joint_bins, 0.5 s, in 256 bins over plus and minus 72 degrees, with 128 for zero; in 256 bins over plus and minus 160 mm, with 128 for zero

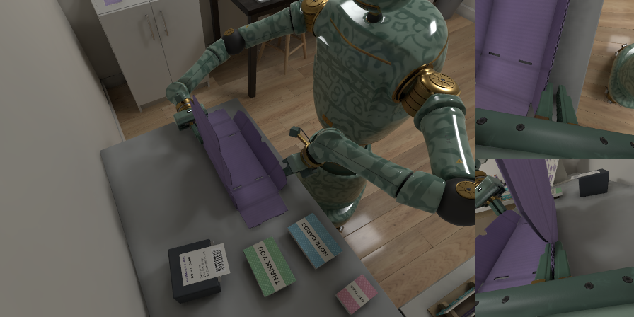R joints 79 31 -79 54 -47 77 -119, 626 -95 43, 0 97 -24, 100 0 -1, 3. L joints 109 56 -109 134 -131 64 -25, 446 146 31, 32 -34 -89, -94 -1 -33, 8. Torso joints 240. Base. Camera 780 513 799, -24 -52 -82, -89 46 -3

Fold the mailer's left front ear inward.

128 128 128 129 128 128 128 0 132 122 129 113 154 132 111 155 128 128 128 128
